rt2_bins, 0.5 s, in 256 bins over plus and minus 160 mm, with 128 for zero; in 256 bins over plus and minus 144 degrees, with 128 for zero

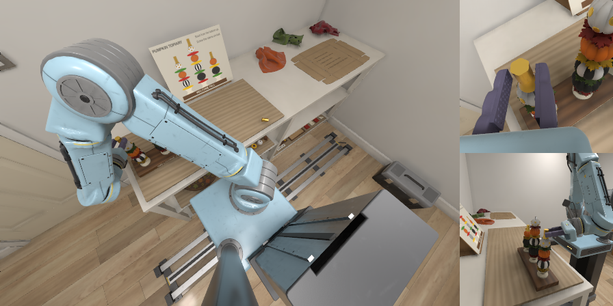R 455 292 229, 86 -44 -26, -46 -89 2, 27. Camera -8 148 701, 37 -27 -89, -58 -81 0

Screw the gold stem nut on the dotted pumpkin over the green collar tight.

0 133 125 128 142 152 141 160
